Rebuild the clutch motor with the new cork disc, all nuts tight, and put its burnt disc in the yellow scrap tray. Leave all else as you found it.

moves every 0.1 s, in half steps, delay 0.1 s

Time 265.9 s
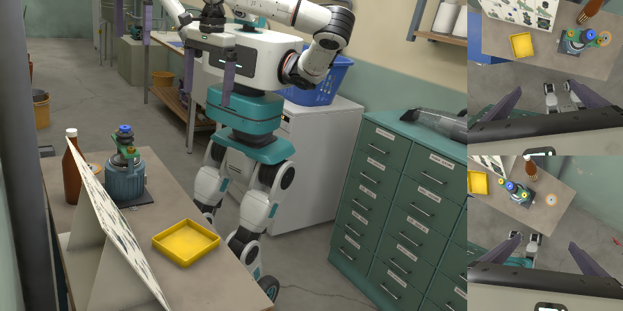C524 R426553572500600500423500564128e422504645 L491574506500600500423500564128e565518496

hold
B500500494
B500500479
L498500501 B500500462
R498500504 B500500449
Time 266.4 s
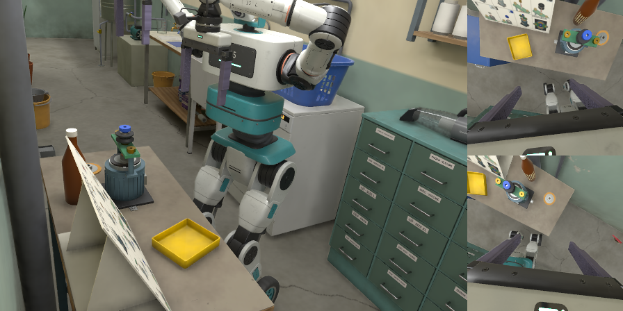C524 R424553578500600500427500568128e425504652 L485574508500600500427500568128e558518494

B500500444
L498500501 B500500449
L500500500 B500500462
B500500481
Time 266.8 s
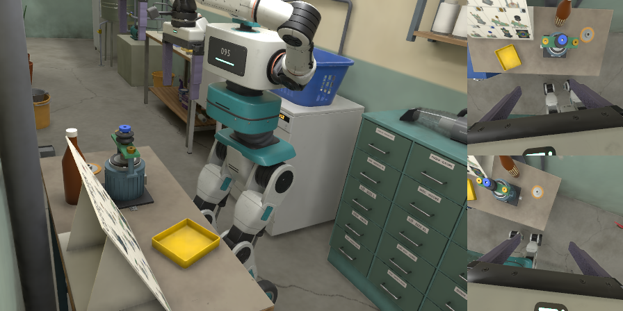C524 R420553595500600500438500579128e432504667 L470574517500600500438500578128e540518491

R500500497 B506500489
R501500496 L503500497 B520500481
R497502497 B536499465
L491504497 B544498455
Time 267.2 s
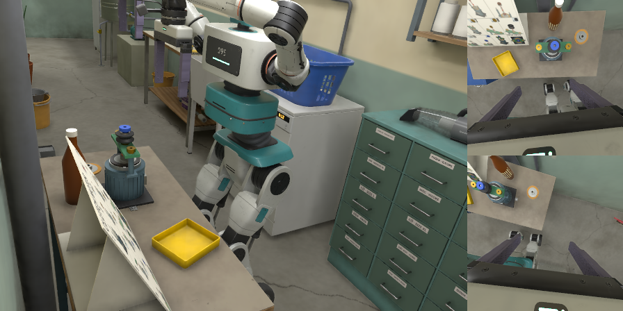C524 R414553597499600500443500582128e430504669 L459573516499600500443500582128e526518486

B543498456
B533499467
B516500484
hold
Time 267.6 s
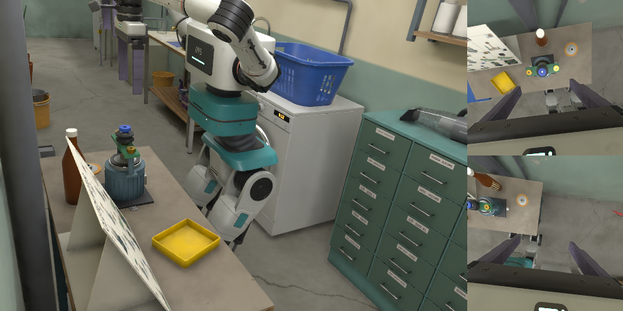C524 R400554601501600500452500588128e424504670 L436574515501600500452500588128e501518478

L507496500
R503498500
hold
hold
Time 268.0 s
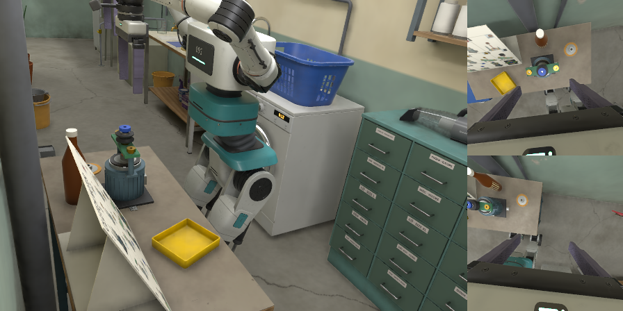C524 R401553601500600500452500588128e425504670 L438574515500600500452500587128e503518479

hold
R503500510 L498520496500514500460
R503500520 L496542492500526500460
R502500534 L494552491500532500460
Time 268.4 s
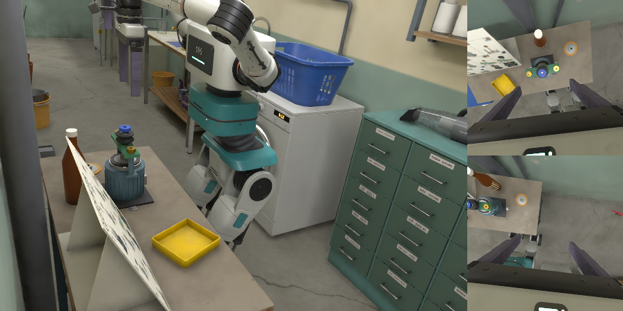C524 R402553602500600500452500588128e425504671 L437577514500600500458500591128e502519478

R506500546 L494554491500534500500
R507500552 L493554490500534500460
R506500549 L493554490500534500460
R505500538 L494552491500530500460e497520490
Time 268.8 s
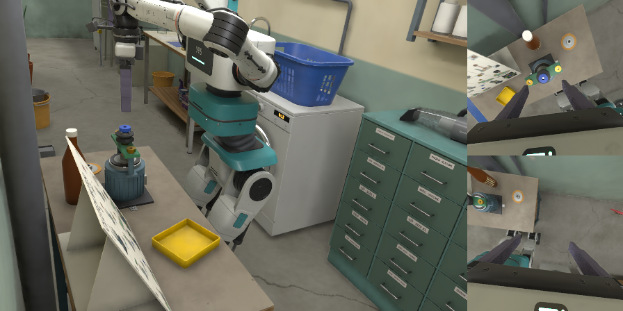C524 R403553613500600500452500588128e427508681 L436590512500600500486500599080e500528474

R502500524 L498546493500524500467
R502500511 L498528496499514502500
hold
hold
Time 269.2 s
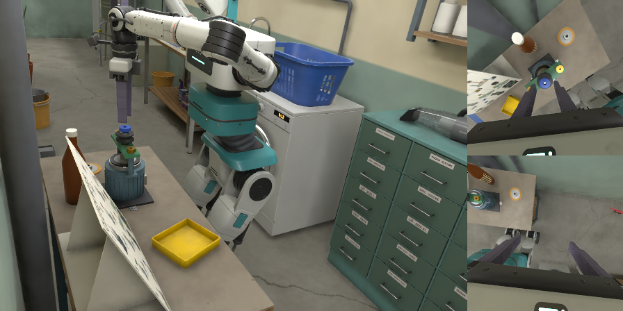C524 R403553616500600500452500588128e428510684 L435597511500600500498500600047e500530473

hold
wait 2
L500518500
L501536498
L501542498
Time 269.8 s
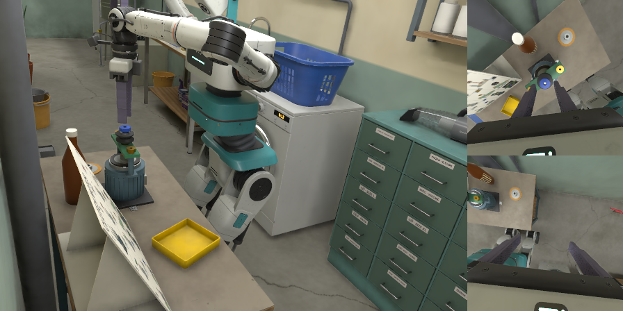C524 R403553616500600500452500588128e428510683 L435599511500600500497500600047e500532472

L500538500
L500522500
L500508500
hold
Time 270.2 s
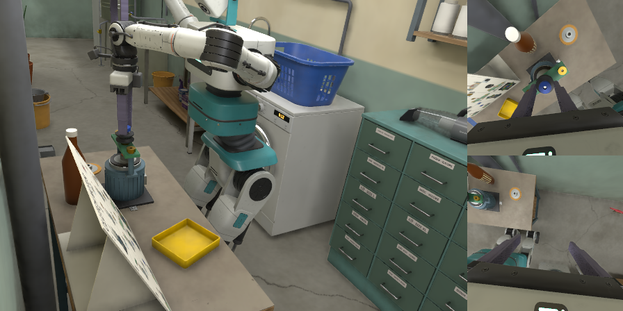C524 R403553616500600500452500588128e428510683 L435606511500600500497500600047e499534471

L500500500501500498460
L500498500501500498460
L499498502500500500460
hold
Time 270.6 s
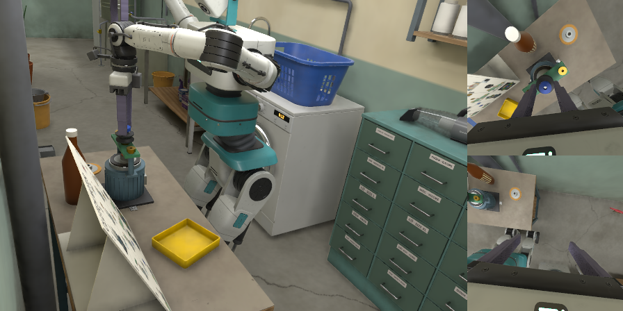C524 R403553616500600500452500588128e428510683 L435606511500600500497500600045e499534471

L500500500500500500466
hold
hold
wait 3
L500500500500458500500e502488504
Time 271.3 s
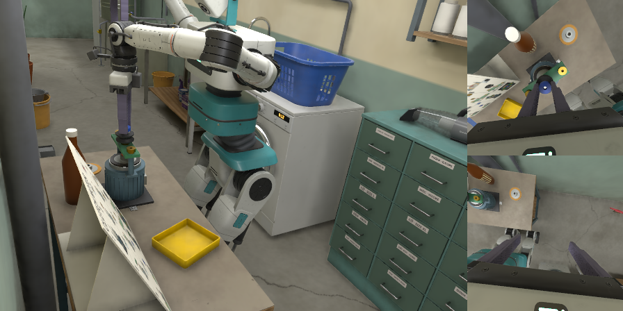C524 R403553616500600500452500588128e428510683 L435606511500600500497500600031e499534471

L500500500500414500500
L500500500500396500500
L500500500500392500500e502482507
L500500500500390500500
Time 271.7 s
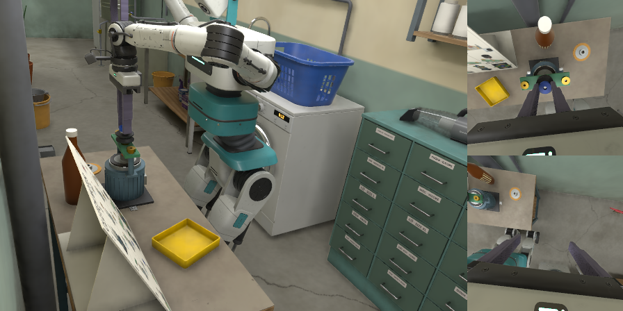C524 R403553616500600500452500588128e428510683 L435605511500600500431500573031e500531473

L500500500498390499500
L500500500498390499500e502478511
L500500500498392499500
L500500500498392499500
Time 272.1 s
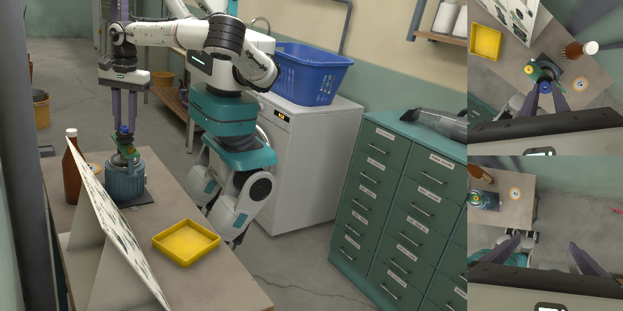C524 R403553616500600500452500588128e428510683 L435605511500600500400500498031e500527475

R500500500 L500500500500396500510e501476513
L500500500500424500509
L500500500500458497500
L500500500501482498500
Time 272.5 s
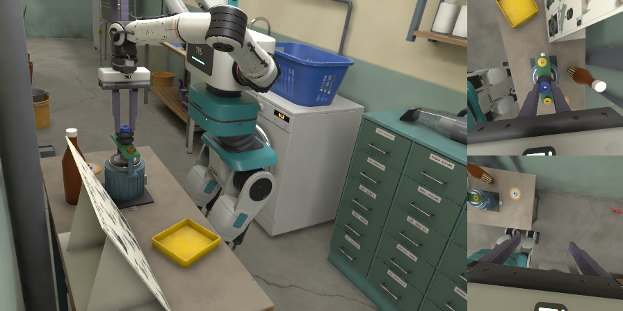C524 R403553617500600500452500588128e428510683 L435605511500600500416500446037e501523476

hold
hold
hold
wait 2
L500500500500546500500
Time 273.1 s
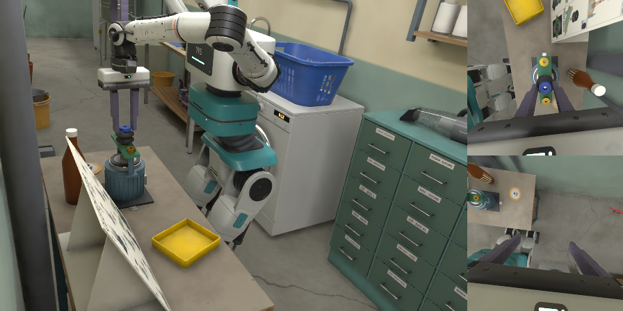C524 R403553616500600500452500588128e428510683 L435605511500600501418500442040e501523476

L500500500500592500500
L500500500500606500500e497518490
L500500500500608500500
L500500500500610500500e499518492
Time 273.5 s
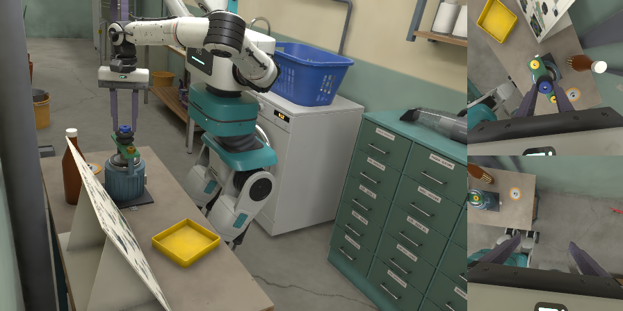C524 R403553616500600500452500588128e428510684 L435605511500600500400500503040e500527474

L500500500500610500500
L500500500500610500500e501516491
L500502500500608500500
L500502500500608500500
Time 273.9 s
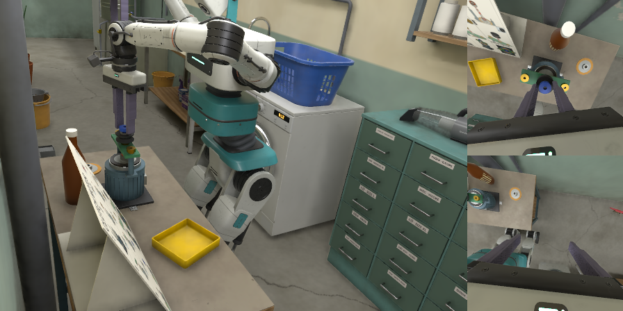C524 R403553616500600500452500588128e428510683 L435605511500600500436500576040e500532472

L500500500500610500500e499514494
L500500500500610500500
L500500500500610500500
L500500500500610500500e498514496
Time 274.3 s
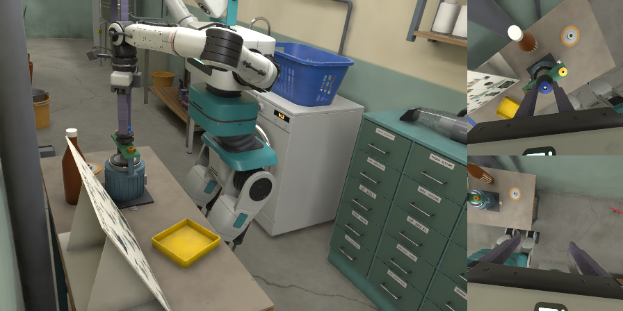C524 R403553617500600500452500588128e428510683 L435605511500600500513500599040e499536471

L500500500500608500500
L500500500500608500500
L500500500500610500500e500508497
L500500500500610500500
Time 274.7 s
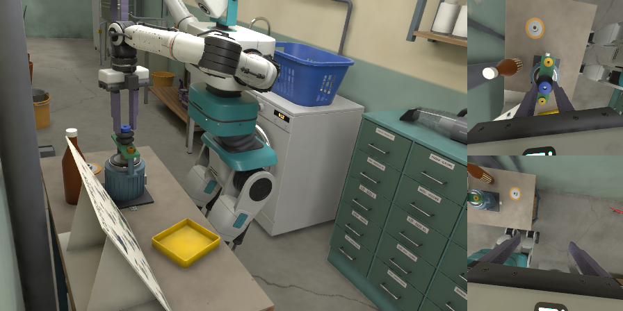C524 R403553617500600500452500588128e428510683 L435605511500600500576500565040e499538470

L500500500500610500500
L500500500500608500500
L500500500500608500500e500510497
L500500500500610500500
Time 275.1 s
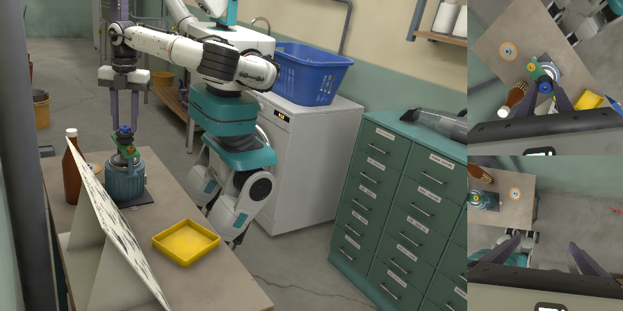C524 R403553616500600500452500588128e428510683 L435605511500600500597500478040e498541470

L500500500500610500500e500510497
L500500500500610500500
L500500500500610500500e500510497
L500500500502608501500
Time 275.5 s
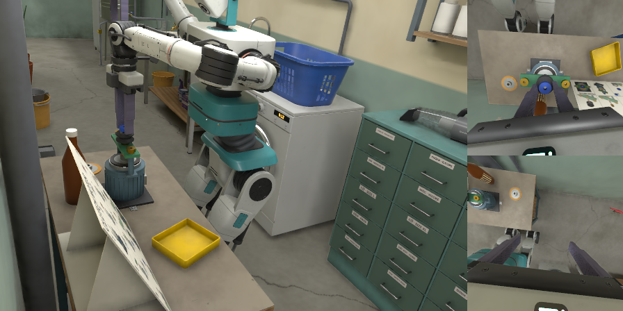C524 R403553616500600500452500588128e428510684 L435605511500600500548500412040e498544469

L500500500502602501460
L500502500500574500500e497506500
L500500500500542500500
L500500500500518500500
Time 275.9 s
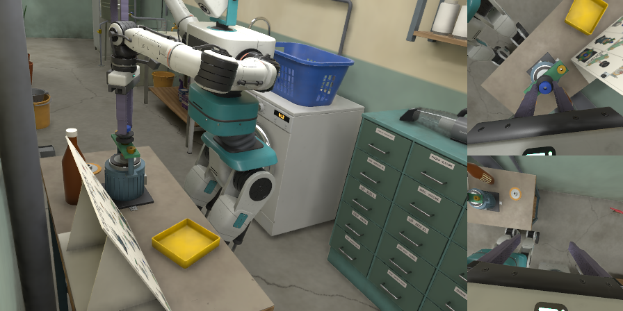C524 R403553616500600500452500588128e428510683 L435606511500600500486500401040e498546469

L500500500500506500500
hold
hold
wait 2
L500500500500458500500
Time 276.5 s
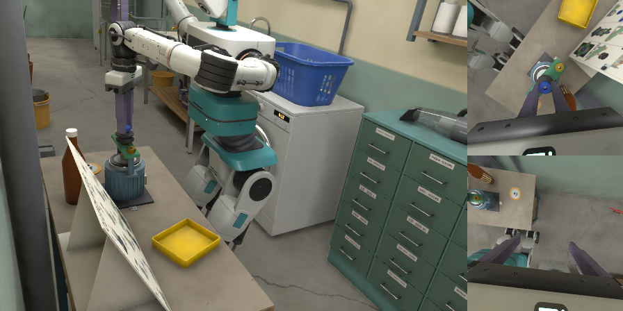C524 R403553616500600500452500588128e428510683 L435605511500600500481500402030e497546469

L500500500500418500500e500488503
L500500500500400500500
L500500500500394500500
L500500500500390500500e500488503
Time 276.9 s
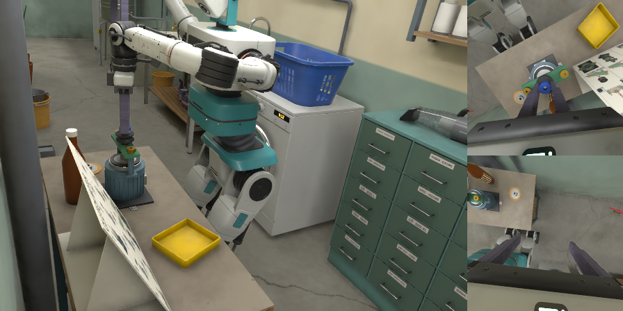C524 R403553617500600500452500588128e428510683 L435605511500600500540500408030e498544469

L500500500500390500500
L500500500500392500500e499486504
L500500500501390498500
L500500500501390498500e503486502
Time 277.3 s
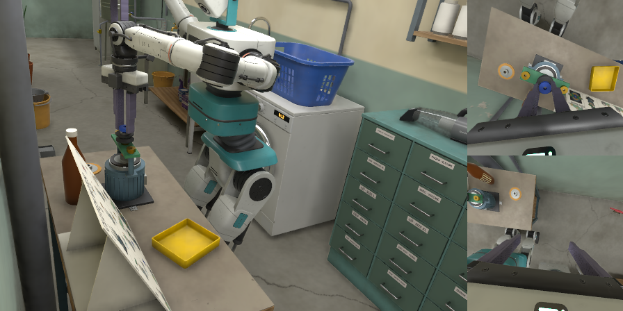C524 R403553616500600500452500588128e428510683 L435605511500600500595500468030e498541470

L500500500500390500500
L500500500500390500500
L500500500501392498500e501482506
L500500500501392498500
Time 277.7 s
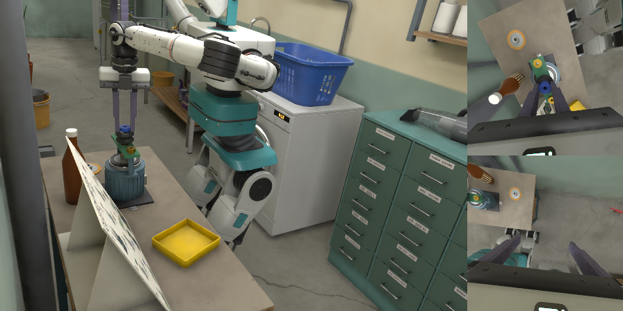C524 R403553616500600500452500588128e428510683 L435605511500600500587500549030e499538470

L500500500500390500500
L500500500500390500500
L500500500501390498500e501482506
L500500500500390500500
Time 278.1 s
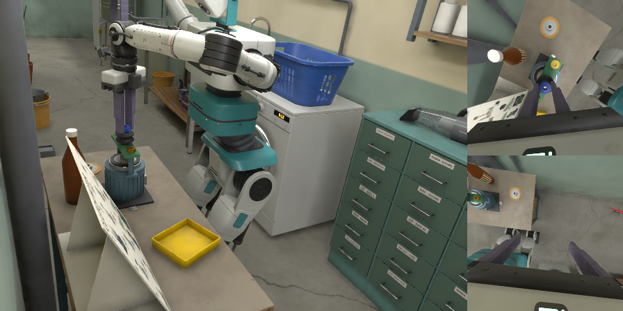C524 R403553616500600500452500588128e428510683 L435605511500600500523500597030e499534471

L500500500500390500500
L500500500501392498500e502484507
L500500500500392500500
L500500500500390500500
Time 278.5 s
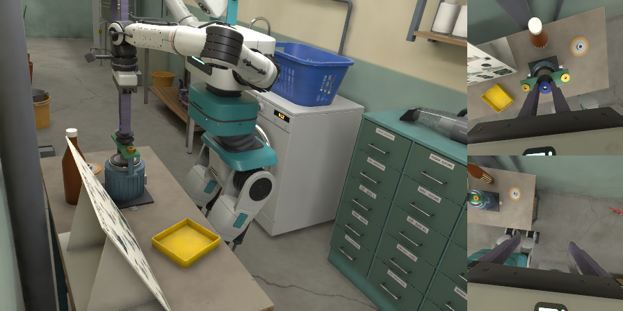C524 R403553617500600500452500588128e428510683 L435605511500600500443500582030e500531473

R500500500 L500500500500390500500e502480507
L500500500500390500500
L500500500500390500500e503478510
L500500500500390500500
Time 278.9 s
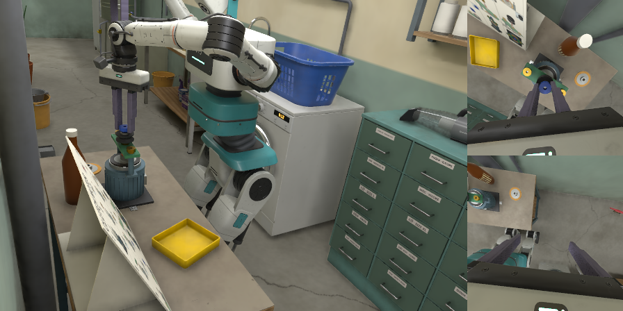C524 R403553617500600500452500588128e428510684 L435605511500600500403500523030e500528474

L500500500500398500510
L500500500500426500500
L500500500500458500500e501486508
L500500500500482500500
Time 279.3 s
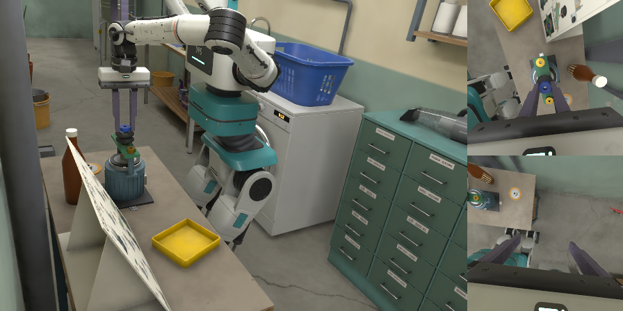C524 R403553617500600500452500588128e428510684 L435605511500600500412500453030e500524476

hold
hold
hold
hold
L500500500500540500500
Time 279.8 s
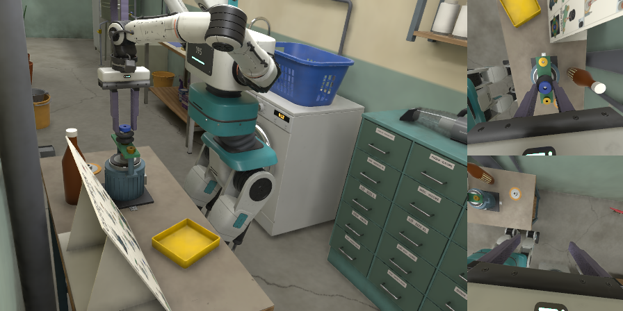C524 R403553617500600500452500588128e428510684 L435605511500600500416500446040e501523476

L500500500500582500500
L500500500500602500500
L500500500500608500500e499516492
L500500500500608500500
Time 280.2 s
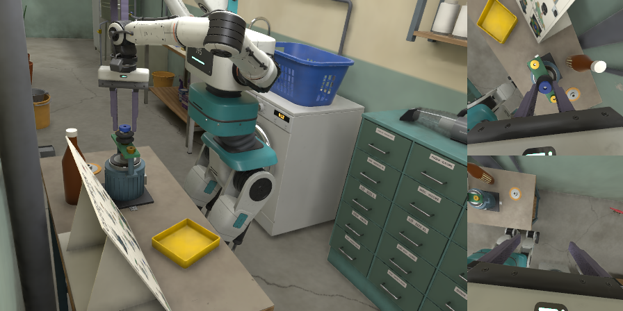C524 R403553617500600500452500588128e428510684 L435605511500600500400500494040e500527474

L500500500500608500500
L500500500500610500500e498518493
L500500500500610500500
L500500500500610500500
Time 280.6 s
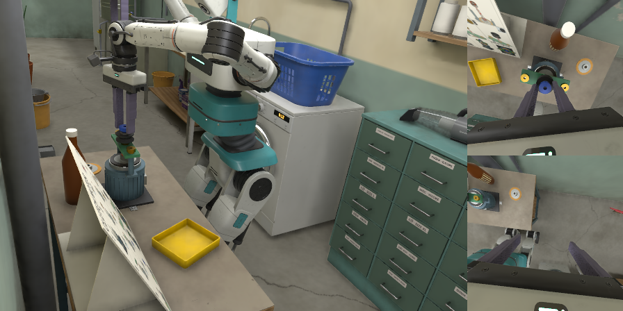C524 R403553617500600500452500588128e428510684 L435605511500600500428500569040e500531473

L500500500500610500500e496514495
L500500500500608500500
L500500500500608500500
L500502500500610500500e498514496
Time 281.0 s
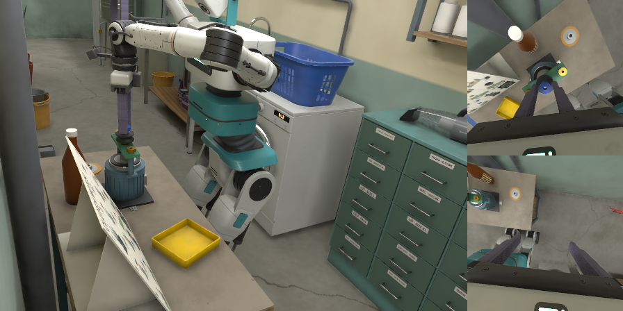C524 R403553617500600500452500588128e428510684 L435605511500600500513500599040e499536471

L500500500500610500500
L500500500500610500500
L500500500500610500500e497512498
L500500500500608500500
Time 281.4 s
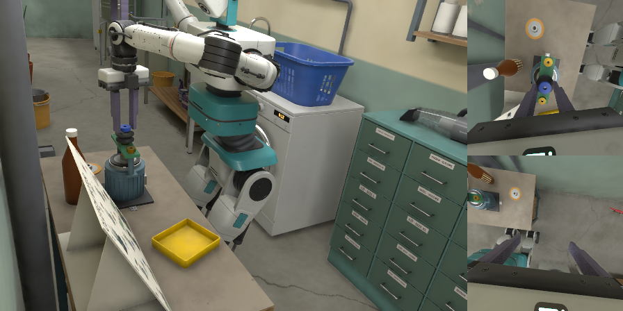C524 R403553617500600500452500588128e428510684 L435605511500600500583500556040e499539470

L500500500500608500500
L500500500500610500500e500510497
L500500500500610500500
L500500500500610500500
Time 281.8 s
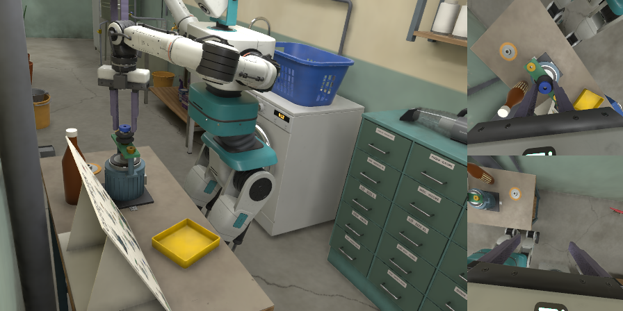C524 R403553617500600500452500588128e428510684 L435605511500600500599500487040e498541470

L500500500502610501500e500512497
L500500500502608501500
L500500500500608500500e498508499
L500500500500610500500
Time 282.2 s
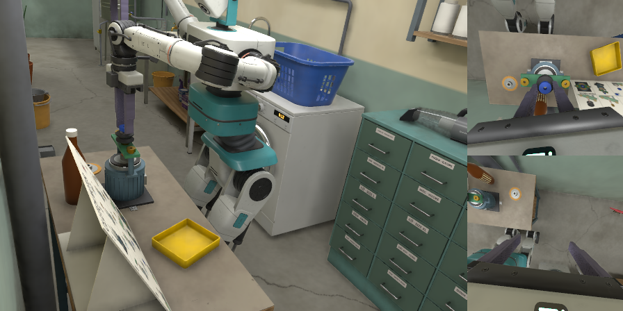C524 R403553617500600500452500588128e428510684 L435605511500600500548500413040e498544469

L500500500500604500460
L500502500500574500500e501504498
L500500500500542500500
L500500500500518500500
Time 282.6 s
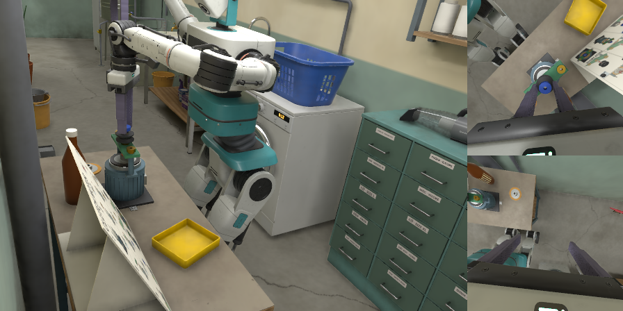C524 R403553617500600500452500588128e428510684 L435605511500600500485500401040e497545469

hold
hold
hold
hold
L500500500500460500500
